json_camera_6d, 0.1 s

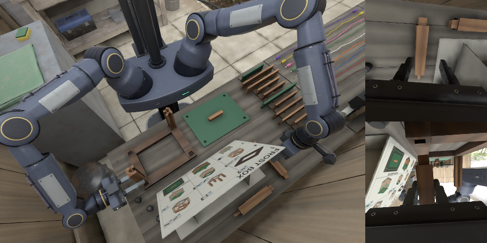R -165 216 662, 82 -37 44, -56 -70 45, 29. L 369 129 664, -8 54 83, -85 40 -34, 55. Base. Camera 777, -9 -46 -88
{"right": {"position": [-0.165, 0.216, 0.662], "rotation": [-0.143, 0.613, 0.777, -0.559, -0.698, 0.447], "gripper": 0.029}, "left": {"position": [0.369, 0.129, 0.664], "rotation": [0.520, 0.737, -0.431, -0.850, 0.400, -0.343], "gripper": 0.055}, "base": [0.000, 0.000, 0.000]}

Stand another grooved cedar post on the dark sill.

{"right": {"position": [-0.164, 0.230, 0.671], "rotation": [-0.147, 0.585, 0.798, -0.541, -0.723, 0.430], "gripper": 0.001}, "left": {"position": [0.369, 0.128, 0.664], "rotation": [0.520, 0.737, -0.431, -0.850, 0.400, -0.343], "gripper": 0.055}, "base": [0.000, 0.000, 0.000]}
